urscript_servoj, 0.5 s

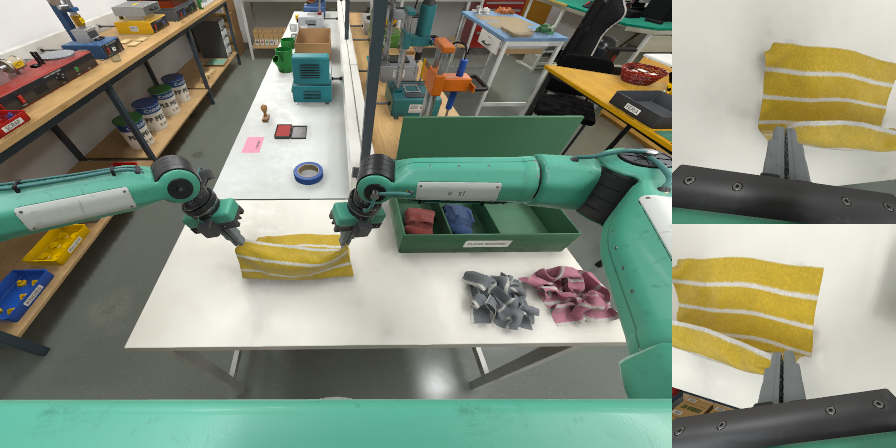R joints 86 30 -97 109 -97 67 63, 524 -22 125, 5 26 -97, 30 -93 -23, 2. L joints 88 60 -99 116 90 -66 -126, 522 242 127, 6 -26 -96, -2 -97 26, 2. Torso joints 693. Base. Head 0 49. Camera 134 1 632, 66 0 -75, 0 -100 0
servoj([1.5040, 0.5269, -1.6946, 1.9097, -1.6882, 1.1760, 1.0952]) # right
rq_move(251) # right
servoj([1.5345, 1.0487, -1.7302, 2.0204, 1.5732, -1.1579, -2.2051]) # left
rq_move(251) # left
set_torso([0.693])
set_base([0.000, 0.000, 0.0000])
set_head([-0.0013, 0.8489])

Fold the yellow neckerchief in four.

servoj([1.4623, 0.4943, -1.6801, 1.7550, -1.6258, 1.1757, 1.1010]) # right
rq_move(245) # right
servoj([1.4966, 0.9663, -1.7197, 1.8609, 1.6281, -1.1667, -2.3091]) # left
rq_move(255) # left
set_base([0.000, 0.000, -0.0004])
